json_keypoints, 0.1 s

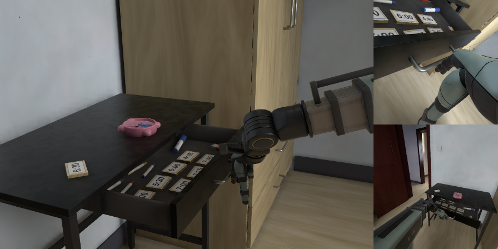R 384 378 15, 0 1 -100, 96 -27 0, 96, tips 15 -13 123, 22 102 126, 6 106 126, -10 40 66. Camera -449 830 521, 89 -33 -33, -35 -94 -2
{"arm": {"points": [384.1, 377.3, 134.6, 328.3, 393.6, 14.7, 440.1, 362.5, 14.6], "thumb": [15.2, -12.5, 122.9], "index": [21.5, 101.7, 125.6], "middle": [6.5, 106.0, 125.7], "ring": [-10.0, 40.1, 65.8]}}

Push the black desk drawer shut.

{"arm": {"points": [414.9, 407.7, 134.0, 359.1, 423.7, 14.1, 470.8, 393.2, 14.0], "thumb": [15.3, -12.6, 123.0], "index": [24.2, 106.5, 124.0], "middle": [6.4, 105.4, 125.6], "ring": [-9.9, 40.1, 65.9]}}
